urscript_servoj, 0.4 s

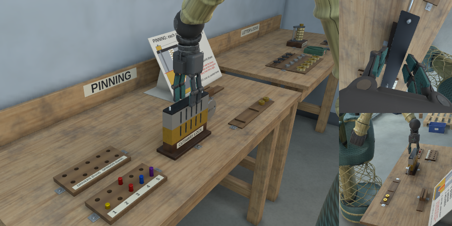R joints 157 -12 -38 120 30 -53 -123, 557 -437 171, 0 0 -100, -94 33 0, 50. Torso joints 500. Camera 303 390 564, 32 -83 -46, -94 -35 -1
servoj([2.7399, -0.2180, -0.6649, 2.0891, 0.5283, -0.9220, -2.1525])
rq_move(142)
set_torso([0.500])

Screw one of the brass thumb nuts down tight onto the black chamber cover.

servoj([2.7736, -0.2170, -0.7149, 2.0603, 0.4753, -0.9833, -2.1562])
rq_move(151)
